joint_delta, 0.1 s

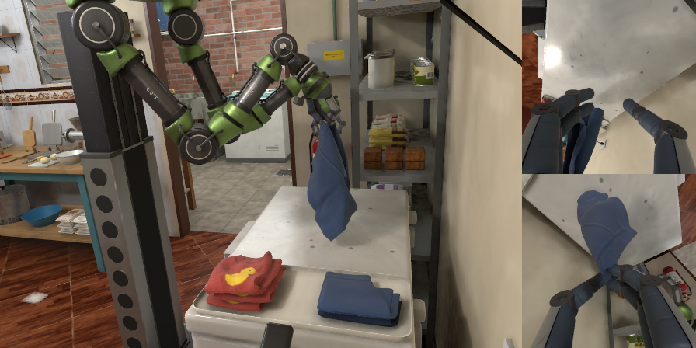R joints -27 26 112 -20 -97 -124, 592 33 369, 18 38 -91, -87 49 3, 0, tips 0 -9 145, 12 6 147, -12 5 147. L joints 20 10 115 13 -87 -161, 547 308 259, 9 -38 -92, 89 44 -9, 40, tips 0 28 145, 12 -29 146, -12 -29 146. Torso joints 777. Base. Camera 791 -1122 598, -32 90 -30, 95 31 -9

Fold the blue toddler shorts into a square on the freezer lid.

R498479523504543446500t500510496i500492496m500490496 L500494500557497504505t500503500i500498501m500498501 B500500500
